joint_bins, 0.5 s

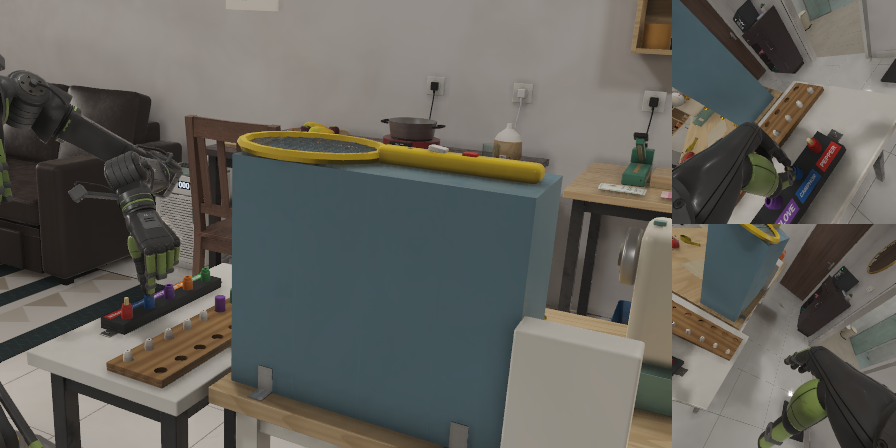R joints 89 36 -62 113 -117 104 -114, 482 -124 287, 0 0 -100, 100 0 0, 96, tips 15 -12 123, 21 106 124, 4 106 125, -13 107 122, -28 104 102. L joints 43 45 -51 115 36 -75 42, 493 164 58, 4 -2 -100, -97 24 -4, 0, tips 15 -35 125, 16 -56 126, 7 -44 67, -10 -42 59, -21 -41 54. Torso joints 341. Base. Camera 1472 -647 538, -55 79 -27, 81 58 4

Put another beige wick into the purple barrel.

128 128 128 128 128 128 128 255 128 128 128 128 128 128 128 128 128 128 128 128 128 128 128 128 128 128 128 128 128 128 14 128 130 128 128 123 128 128 130 131 128 128 129 128 129 130 128 128 128 128
